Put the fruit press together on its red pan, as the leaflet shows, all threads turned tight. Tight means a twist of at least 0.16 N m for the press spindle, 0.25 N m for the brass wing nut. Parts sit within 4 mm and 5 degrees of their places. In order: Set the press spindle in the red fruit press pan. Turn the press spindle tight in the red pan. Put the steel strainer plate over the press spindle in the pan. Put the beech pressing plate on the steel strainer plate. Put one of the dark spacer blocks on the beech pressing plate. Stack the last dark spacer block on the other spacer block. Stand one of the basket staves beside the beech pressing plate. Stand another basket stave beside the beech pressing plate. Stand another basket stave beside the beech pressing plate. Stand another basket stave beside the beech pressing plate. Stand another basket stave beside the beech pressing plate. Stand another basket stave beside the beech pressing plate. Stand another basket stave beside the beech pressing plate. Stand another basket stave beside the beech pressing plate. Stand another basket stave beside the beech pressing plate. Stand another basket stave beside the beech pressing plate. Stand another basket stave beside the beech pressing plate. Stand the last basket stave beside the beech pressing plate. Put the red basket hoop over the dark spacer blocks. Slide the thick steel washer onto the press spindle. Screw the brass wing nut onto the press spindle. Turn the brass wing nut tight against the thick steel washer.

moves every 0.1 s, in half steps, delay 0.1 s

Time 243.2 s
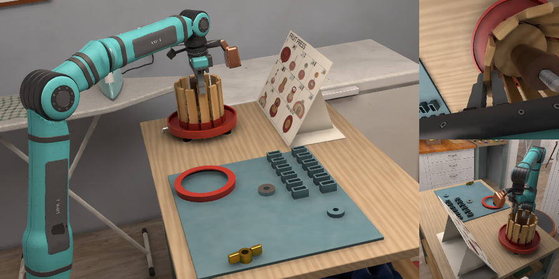C526 R478665683500600500480500598010

R498520496
hold
hold
hold
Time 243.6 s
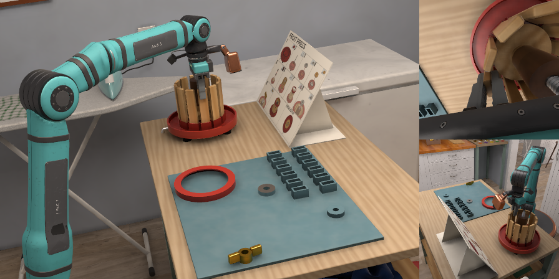C526 R478669683500600500480500598010

R497496499499500498510
R497496499499500498505
R497494499
R498480496
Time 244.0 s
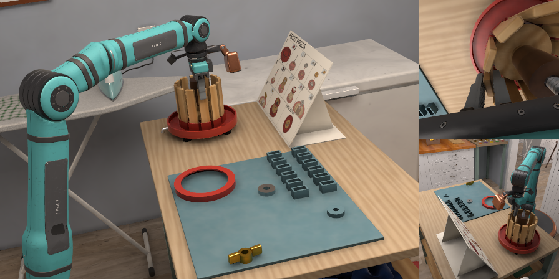C526 R477668683501600500480500598015

R498462496
R498438496
R498424494
R498434479
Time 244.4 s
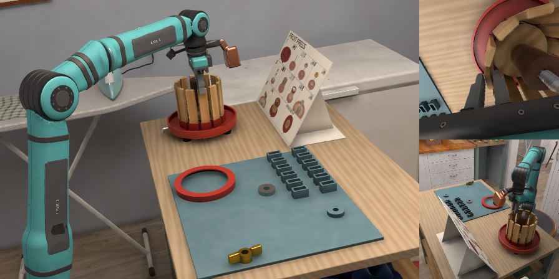C526 R477664683501600500480500598015

R495456458500500500504
R493492427
R489522403500498500509
R487548382
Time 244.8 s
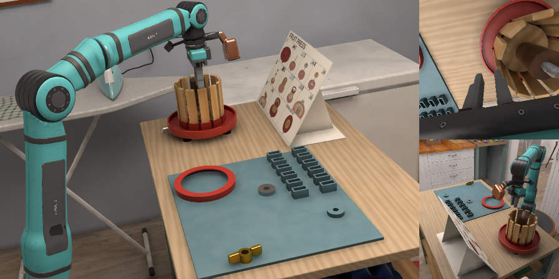C526 R477657676501600500480500598024

R486564369500498500503
R488574364
R487578362500498500504
R487580362
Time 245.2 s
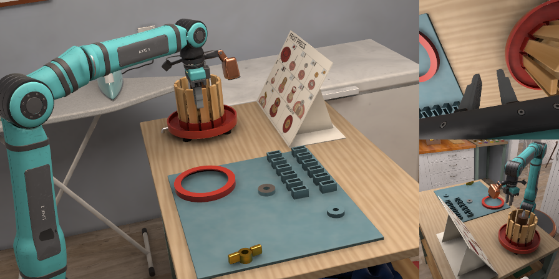C526 R475667656500600500479500598031

R486582365500498500504
R486582365
R487582367499500498503
R486578375
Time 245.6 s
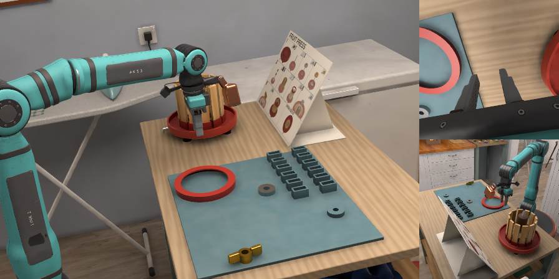C526 R474681634500600500478500598038

R488572390
R492560419500498500500
R494548446
R496528471
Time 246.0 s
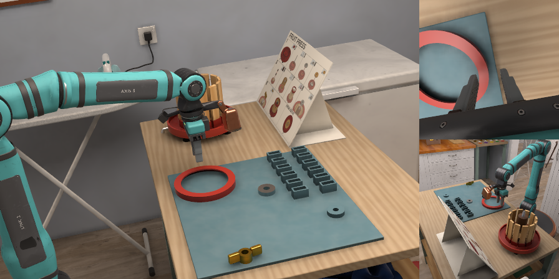C526 R472692617500600501478500598038

R496514486
hold
hold
hold
hold
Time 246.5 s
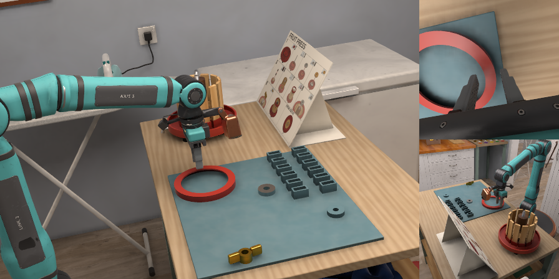C526 R472695615500600500477500597038

hold
hold
R498498501
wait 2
R500512500
R500526500500500500497
R500536500
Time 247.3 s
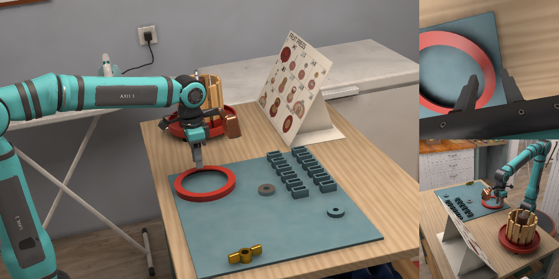C526 R472696615500600500477500597038

R498536501
R497526499
R497514499499500498465
hold
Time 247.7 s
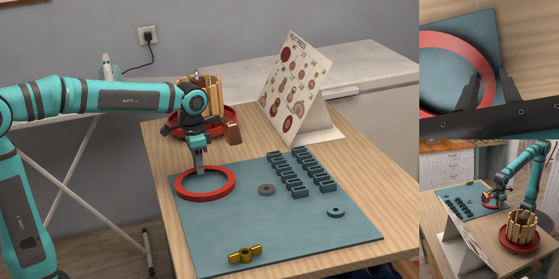C526 R472701615500600500477500597035

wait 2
R497496499
R498482501
R498462510
R497434529
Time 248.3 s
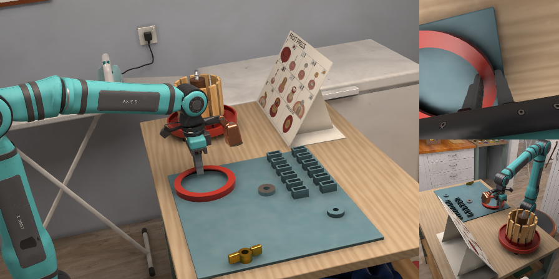C526 R472702616501600500477500597020

R497412554
R498396581
R497392606500500500500
R497392621
